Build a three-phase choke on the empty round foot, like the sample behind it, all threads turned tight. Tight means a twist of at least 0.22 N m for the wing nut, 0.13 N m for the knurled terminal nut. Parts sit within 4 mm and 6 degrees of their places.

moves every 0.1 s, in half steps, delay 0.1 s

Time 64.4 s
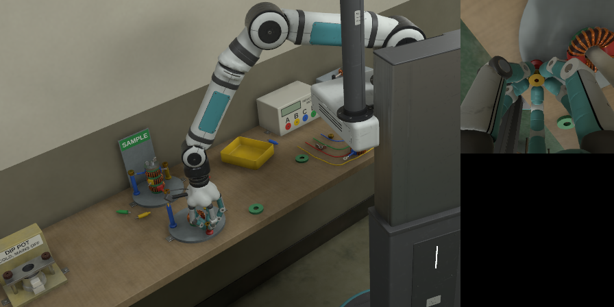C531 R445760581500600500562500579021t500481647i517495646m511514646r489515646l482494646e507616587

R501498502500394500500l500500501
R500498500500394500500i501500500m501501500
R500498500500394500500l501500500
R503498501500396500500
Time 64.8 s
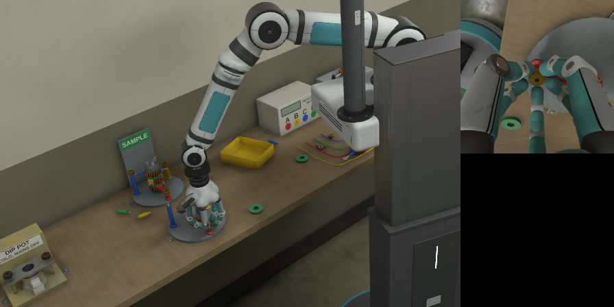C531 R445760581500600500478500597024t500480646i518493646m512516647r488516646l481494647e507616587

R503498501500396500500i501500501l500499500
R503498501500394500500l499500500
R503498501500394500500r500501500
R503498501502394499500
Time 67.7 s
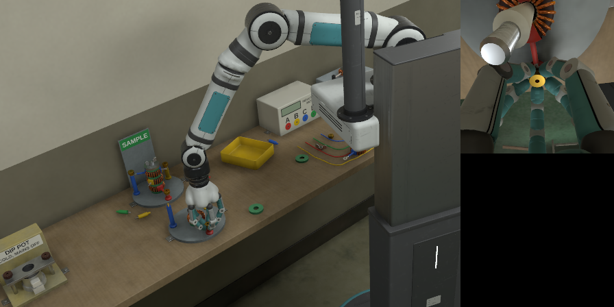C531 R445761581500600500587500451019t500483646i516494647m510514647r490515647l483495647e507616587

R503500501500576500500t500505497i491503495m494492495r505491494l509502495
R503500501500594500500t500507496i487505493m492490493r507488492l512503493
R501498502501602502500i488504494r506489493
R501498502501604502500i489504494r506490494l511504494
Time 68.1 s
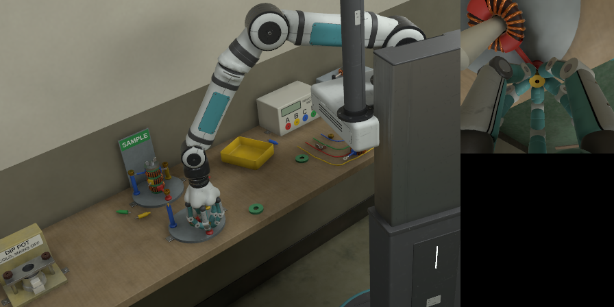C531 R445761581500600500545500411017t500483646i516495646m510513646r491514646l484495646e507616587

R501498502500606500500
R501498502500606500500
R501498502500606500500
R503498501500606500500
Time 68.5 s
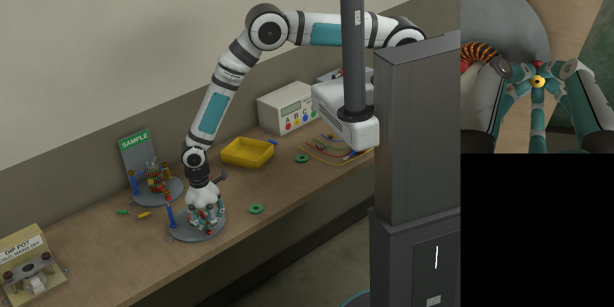C531 R445761581500600500469500405017t500483646i516495646m510513646r491514646l484495646e507616587

R503498501500606500500
R501498502501606502500
R501498502501606502500
R503496501498606501500r505489494l510504494
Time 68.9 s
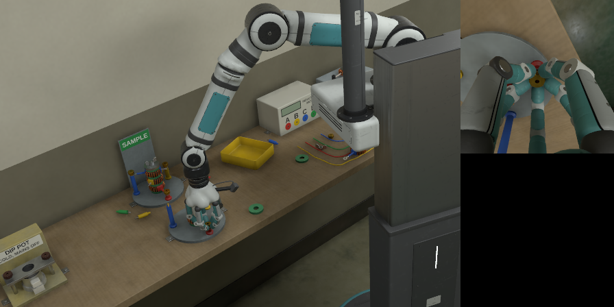C531 R445761581500600501410500456017t500483646i516495646m510513646r491514646l484495646e507616587

R503496501498606501500
R501498502500606500500
R503498501500604500500
R503496501500606500500
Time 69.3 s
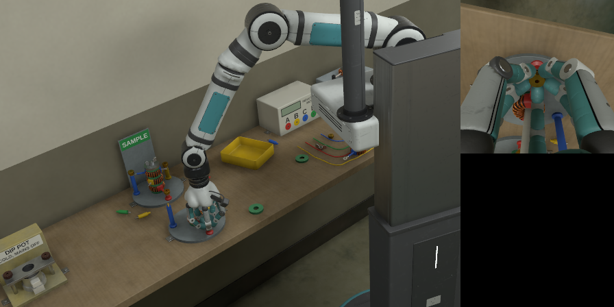C531 R445761581500600500403500523017t500483646i516495646m510513646r491513646l484495646e507616587

R503496501500606500500
R503498501500606500500
R503496501501606502500
R503496501501606502500
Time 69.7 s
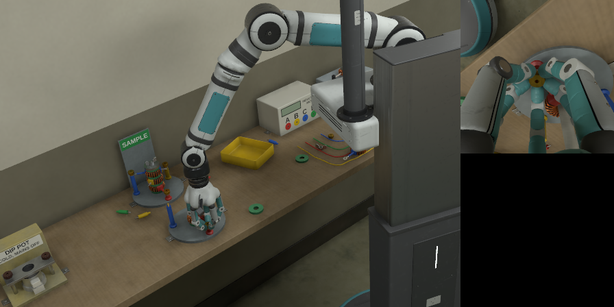C531 R445761581500600500457500590017t500483646i516495646m510513646r491513646l484495646e507616587

R503498501500606500500
R503496501498606501500
R503496501498606501500
R503496501500606500500
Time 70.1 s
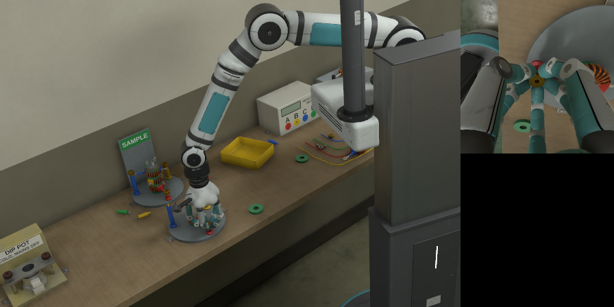C531 R445761581500600500524500597017t500483646i516495646m510513646r491513646l484495646e507616587

R503496501500606500500
R503496501501598502500
R503496501501584502500
R502496499500558500500
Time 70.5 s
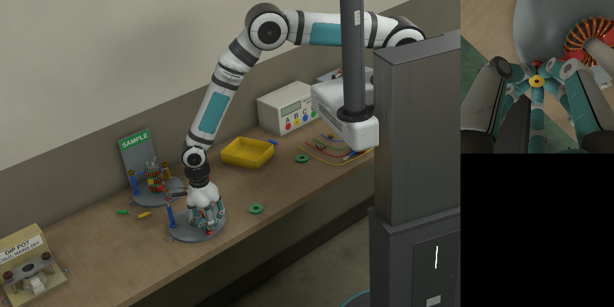C531 R445761581500600500589500546017t500483646i516495646m509513646r491513646l484495646e507616587

R500496500500526500500m493492494r505489493
hold
hold
Rt500504498i493502497m495495497r503492496l507503497
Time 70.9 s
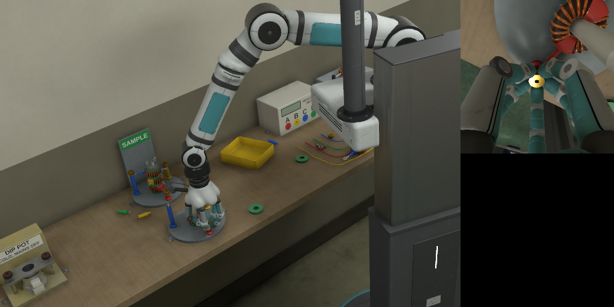C531 R445761581500600500596500529017t500483646i515495646m509513646r490513646l484495646e507616587

hold
Rl507503496
hold
R502496499
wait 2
R502496499500498500500t500503498i494502497m497495497r503493496l506502497
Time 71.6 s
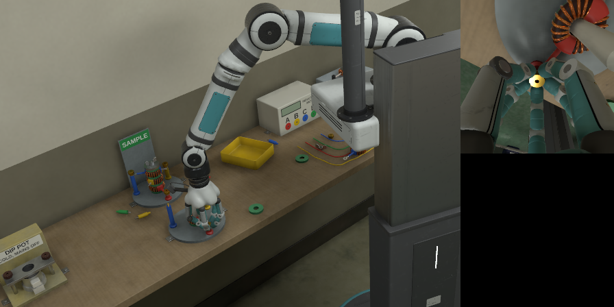C531 R445761581500600500596500529018t500483646i516494646m509514646r490513646l484495646e507616587

R502496499500492500500t500501499i498501499m499499499r501498499l502501499
R500496500500482500500t500499500i501500500m500501500r500501500l499500500
R501494502500470500500
R503496501500446500500t500499500i501499500m501500500r499500500l499500500
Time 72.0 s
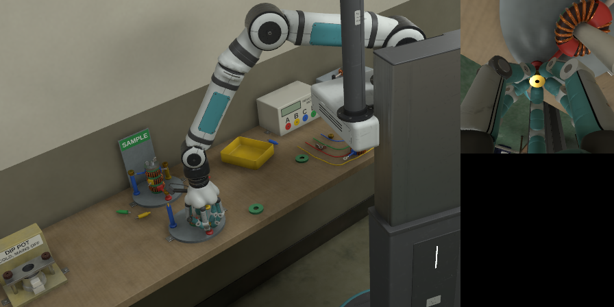C531 R445761581500600501592500538020t500482646i517495647m509515647r489515647l483494646e507616587

R503496501500420500500t500498500r500500499
R503496501500404500500t500499500l499500500
R503496501500398500500m500500499
R503498501500396500500t500501500
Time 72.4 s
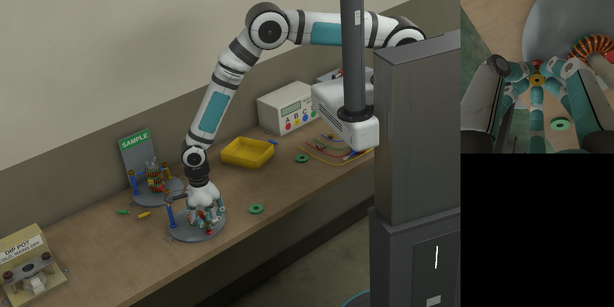C531 R445760581500600501545500589022t500481646i518494647m510515647r489515646l482494647e507616587

R503498501500394500500
R503498501499394498500
R501498502499394498500i501499499m501501500r499501500
R500500500500394500500i501499499
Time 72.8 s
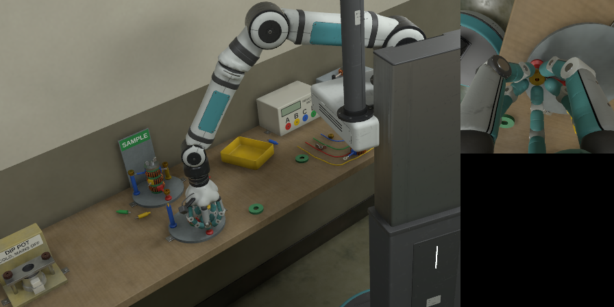C531 R445760581500600500478500598021t500482646i518494647m510515646r489515646l481494647e507616587

R503498501500394500500i501500500
R503498501500394500500t500499500
R503498501500396500500
R503498501500396500500
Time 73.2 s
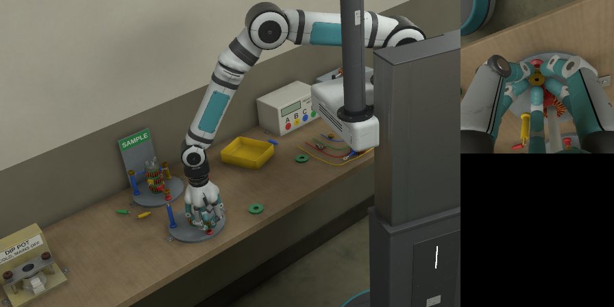C531 R445760581500600500411500545023t500481646i519494646m511516646r488516646l481494647e507616587

R502498499500394500500
R500498500500394500500m501500500
R503498501500394500500i501500500
R503498501500394500500t500499501
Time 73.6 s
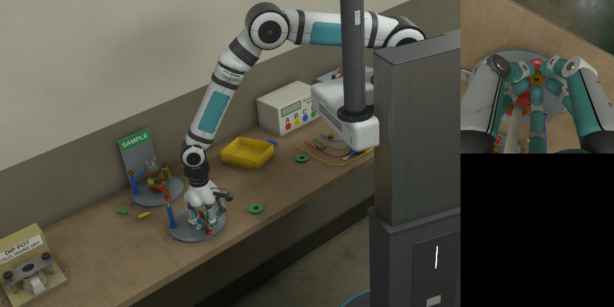C531 R445760581500600500405500468024t500481646i519494646m512516646r488516646l481494647e507616587

R503498501500394500500l499500500
R502498499500394500500
R503498501500394500500
R503498501500394500500
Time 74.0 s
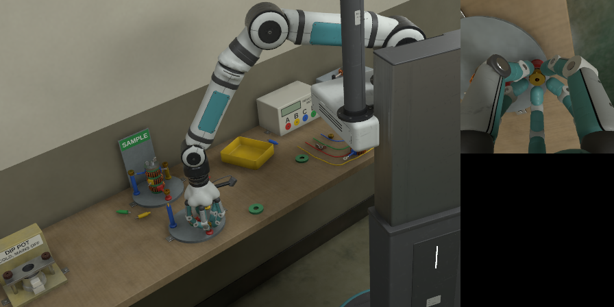C531 R445760581500600500448500415025t500480647i520494646m512516646r488516646l481494647e507616587

R501498502500396500500
R500498500501396502500
R503500501501394502500
R503500501500394500500
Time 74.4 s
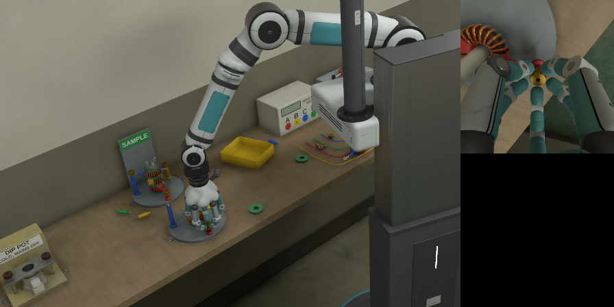C531 R445760581500600500533500406025t500479647i520494646m512516646r488516646l480494647e507616587

R503500501500396500500
R502500499500404500500
R502498499500418500500
R503498501500448500500
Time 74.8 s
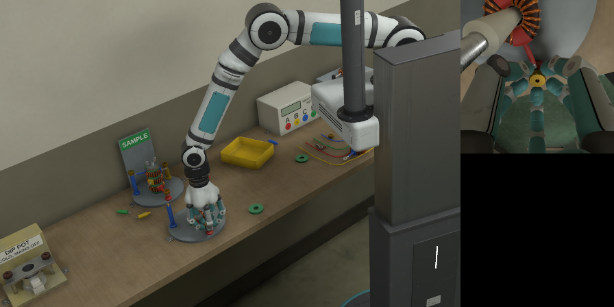C531 R445761581500600500587500450025t500479647i520494646m512516646r488516646l480494647e507616587

R503498501500480500500
hold
hold
hold
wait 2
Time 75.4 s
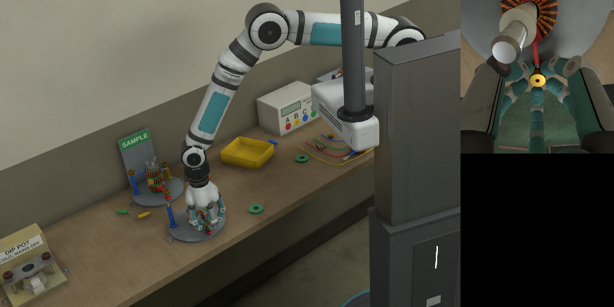C531 R445761581500600500591500458025t500479647i520494646m512516646r488516646l480494647e507616587

R503500501
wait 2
R503498501
hold
Rt500503500i498501500m499498500r501499500l503501500
R503498501500504500500t500505500i496501500m498497500r503497500l505501500
R503498501500510500500t500505500i496501500m497497500
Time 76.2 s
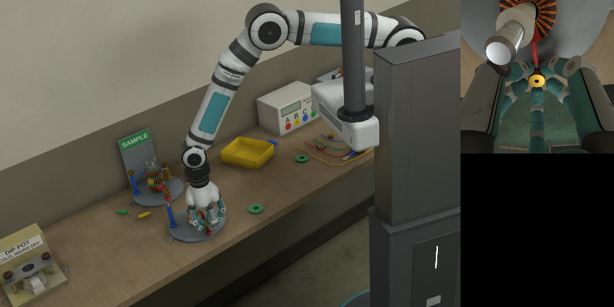C531 R445761581500600500590500457023t500481647i519494647m512516646r488516646l482494647e507616587

R503498501500520500500t500500499i495501500m497497500r503497500l505501500
R503498501500536500500t500500499i495502500m500501500r500501500l500500499
R503498501500564500500t500505498i496502498m497497498r502496498l506501497
R501500502500586500500t500509496i492503494m495493495r504493495l510502494
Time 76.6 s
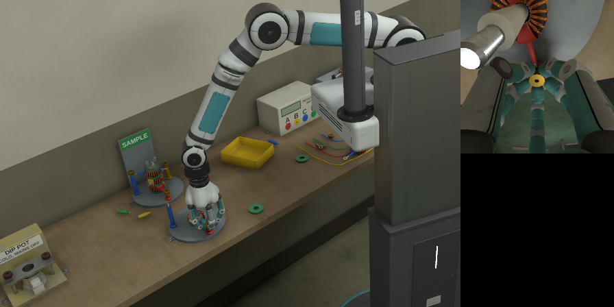C531 R445761581500600500579500439020t500482647i516494648m510514647r490515647l483495647e507616587

R502500499500598500500t500511495i489505492m492490493r507489493l515503492
R502498499501604502500r507489493
R503498501501606502500t500509496
R503496501500606500500
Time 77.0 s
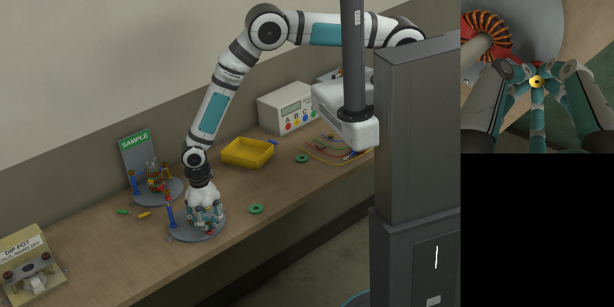C531 R445761581500600501517501401017t500484646i515495646m510513646r491514646l484496646e507616587

R503496501500606500500
R503498501500606500500
R503496501498604501500
R501496502498604501500
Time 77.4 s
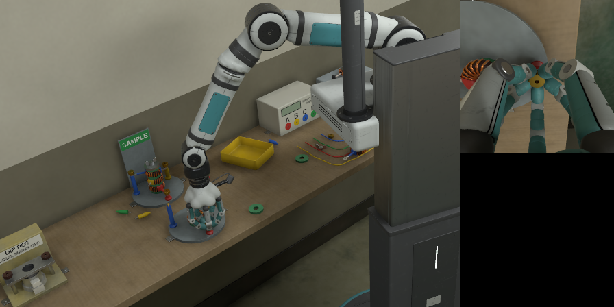C531 R445761581500600500442500418017t500484647i515495646m510513646r490514646l484496646e507616587

R501498502500606500500
R503496501500606500500
R503496501500606500500
R503498501500606500500
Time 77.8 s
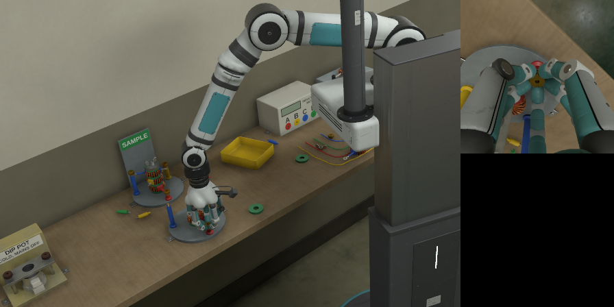C531 R445761581500600500401500483017t500484647i515495646m510514646r491514646l484496646e507616587

R503496501500606500500m493490494r506489494l514501493
R503496501501606502500
R503498501501606502500
R503496501498606501500
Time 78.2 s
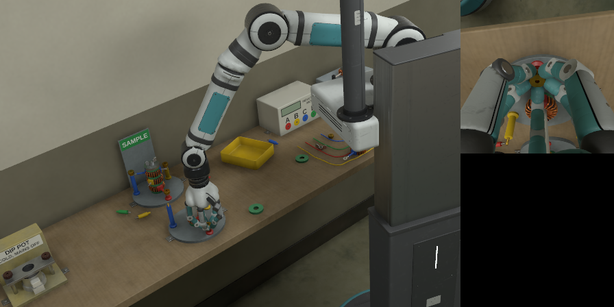C531 R445761581500600501414500550017t500484647i515495646m510513646r491514646l484496646e507616587

R503496501498606501500
R503498501500606500500
R503496501500606500500
R503496501500606500500
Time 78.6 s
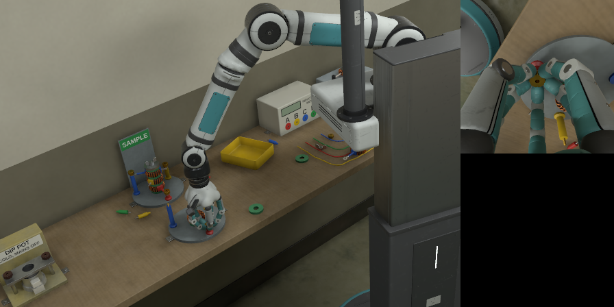C531 R445761581500600500485500599017t500484647i515495646m510513646r491514646l484496646e507616587

R503498501500604500500
R503496501501604502500
R503496501501606502500
R503496501500604500500i490506494r505489494l513501494
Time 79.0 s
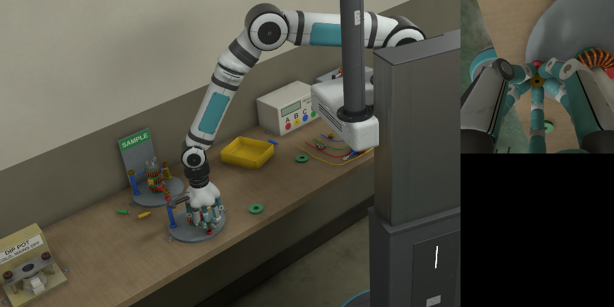C531 R445761581500600500559500581017t500484647i515495646m510513646r491513646l484496647e507616587

R503496501500592500500
R503496501500574500500
R503496501500542500500
hold
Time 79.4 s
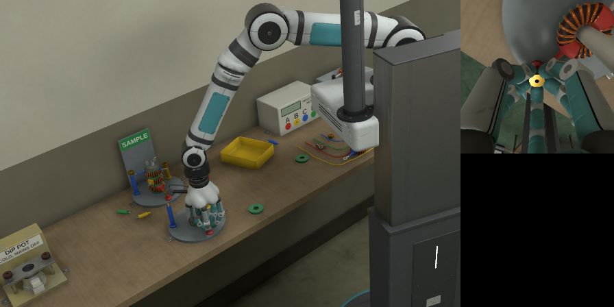C531 R445761581500600500594500535017t500484647i515495646m510513646r490513646l484495647e507616587

Ri490505494l514501492
hold
Rt500506497i493503496m495494496r504493496l510501495
R503496501500496500500t500502499i498501499m498498499r501498499l503501499
R503496501500492500500t500499500i501500500m501500500r500501500l499500500
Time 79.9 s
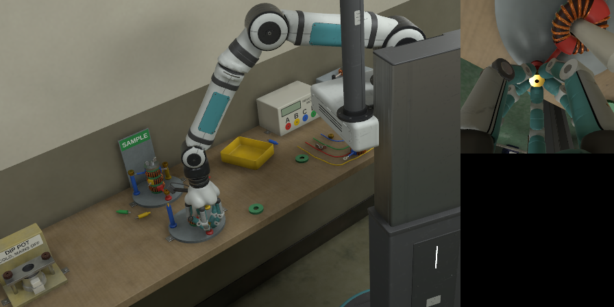C531 R445761581500600500595500530017t500483647i516495646m510513646r490513646l484495647e507616587

R503496501500482500500m501500500r500501500
R502498499500468500500t500499500i501500500m501501500r500501500l499500500
R502498499500442500500r499501500
R503496501500418500500t500498499i502499499m501502499r499502499l498499499
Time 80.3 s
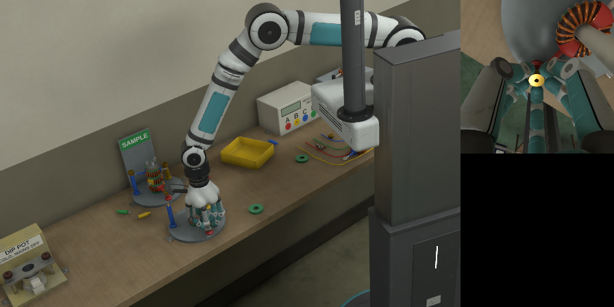C531 R445761581500600500588500548021t500481648i517495647m511514647r489515647l482494647e507616587

R503496501500404500500i502499499
R503496501500398500500m501501500r499501500l498499500
R502498499500394500500t500499500
R500498500500394500500i500500501
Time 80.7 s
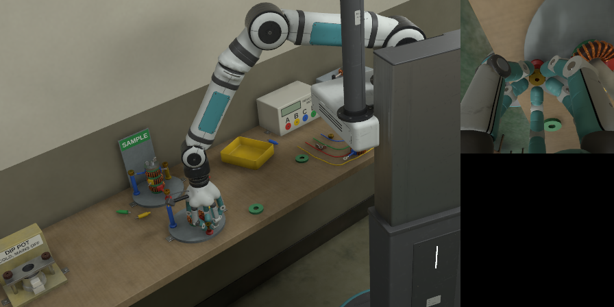C531 R446760581500600500543500590024t500480647i519494646m511516646r488516646l481494647e507616587

R501498502500394500500
R503498501500394500500
R503498501500394500500
R502498499500394500500i500499500
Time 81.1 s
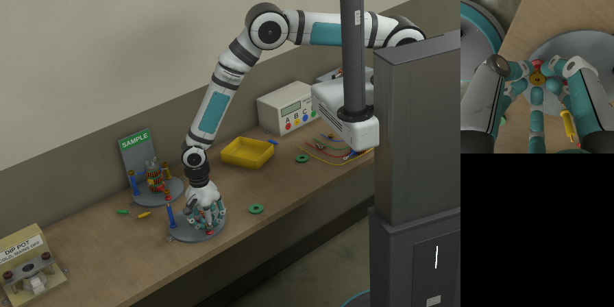C531 R445760581500600501457499590025t500479647i519494647m512516646r488516646l480493647e507616587

R501498502500396500500m500501500
R503498501500396500500
R503498501500394500500
R502498499500394500500
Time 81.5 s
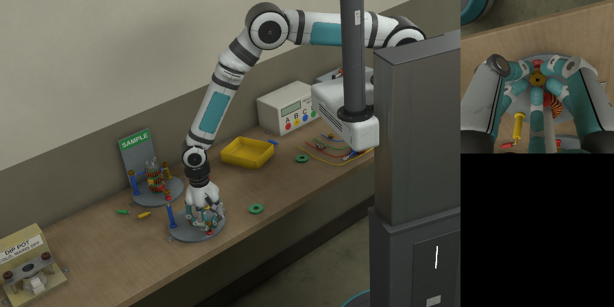C531 R446760581500600500406500533025t500479647i519493647m512517646r488516646l480493647e507616587

R500498500500394500500
R501498502500394500500
R503498501502394499500
R503498501502394499500
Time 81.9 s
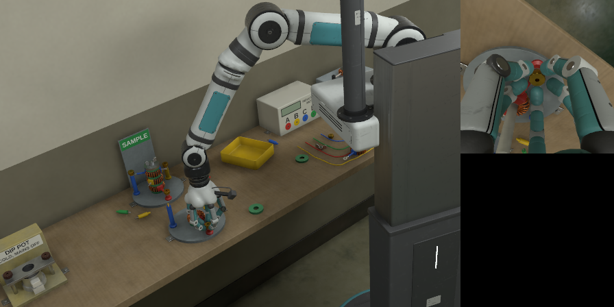C531 R445760581500600500406500465025t500479647i519493647m512517646r488516646l480493647e507616587

R502498499500394500500
R503498501500394500500
R503498501500396500500
R503498501500396500500
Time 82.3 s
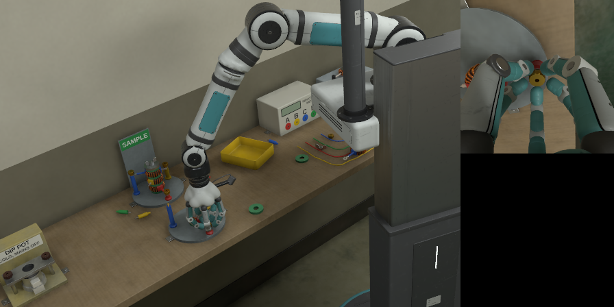C531 R445760581500600500468500405025t500479647i519493647m512517646r488516646l480493647e507616587

R501498502500394500500
R500500500500394500500
R502500499500394500500
R503500501500396500500
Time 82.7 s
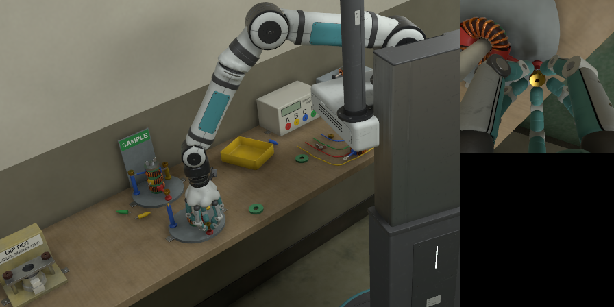C531 R445761581500600500545500411025t500479647i519493647m512517646r488516646l480493647e507616587

R503498501500406500500
R503498501500420500500
R503498501500452500500
R503498501500482500500
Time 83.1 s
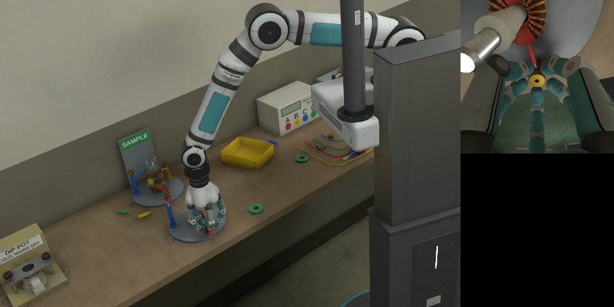C531 R445761581500600500590500455025t500479647i519493647m512517646r488516646l480493647e507616587

hold
hold
R502498499501504502500t500502500i499501500m500499500r501500500l502501499
R502498499501508502500t500505500i496502500m498496500r503497500l506502499
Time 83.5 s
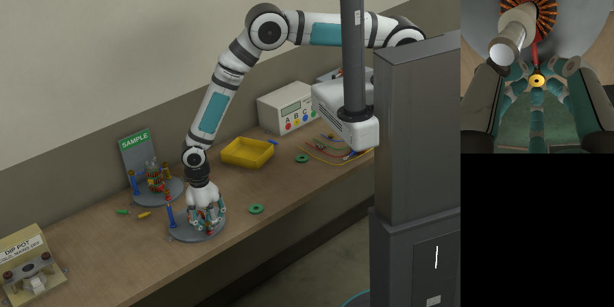C531 R445761581500600500591500459025t500479647i519493647m512517646r488516646l480493647e507616587

R503498501500518500500t500505500i495502500
R501498502500530500500t500505500i495502500m497496500r503496500
R503500501500556500500t500500499i500500499m497496500r502498500l500500499
R503500501500582500500t500504497i495502497m497497497r503496497l505501497
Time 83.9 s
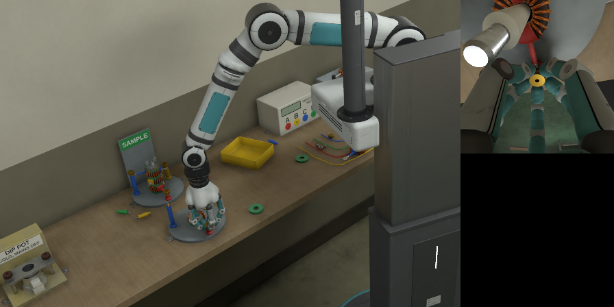C531 R445761581500600500585500447019t500483647i517495647m511514647r490515647l483495647e507616587

R503500501500596500500t500509495i488504493m493491493r507490493l512503494
R503500501500604500500t500514493i482506490m490487490r510485490l518505490
R503498501500608500500t500514493i482506490m489486490r510485490l518505490
R503498501500608500500
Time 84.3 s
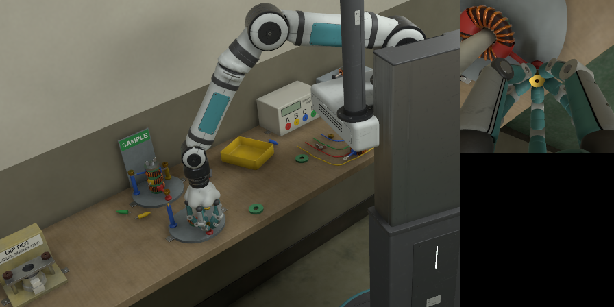C531 R445761581500600500522500403016t500484646i515496646m510513646r491514646l485495646e507616587

R503498501500606500500i482504490
R503498501501608502500m490486490r509485489
R503498501501608502500r509484489
R503498501498608501500
